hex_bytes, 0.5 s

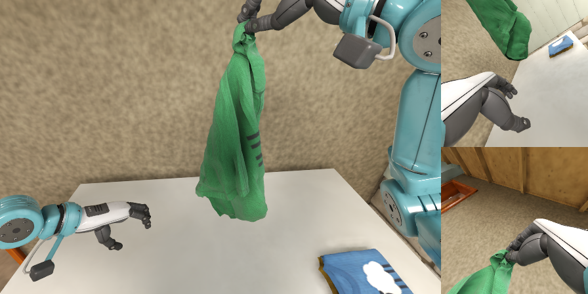R 41 -7 348, -57 47 67, -31 -88 35, 0, tips 15 37 125, 22 49 125, 4 46 124. L -217 439 307, 20 97 17, -73 26 -63, 60, tips 15 -9 125, 21 -84 126, 4 -84 125. Base. Head -6 32. Camera 1491, 0 52 85, 100 0 0

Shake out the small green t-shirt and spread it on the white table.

7EE7D681C8027E780CFEA8008008008008008008008008008008008008008008005F0800800800800800800800800800800800800800800
